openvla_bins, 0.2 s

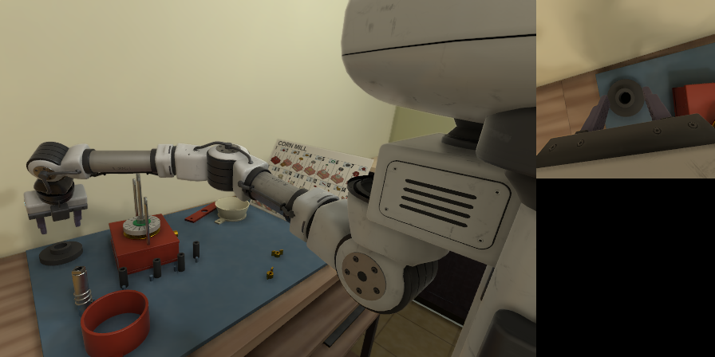R -534 119 694, -39 69 61, 75 -15 65, 59. Base. Camera 1362, 7 -95 -30

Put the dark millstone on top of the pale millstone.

122 136 130 127 134 132 136 128 128 128
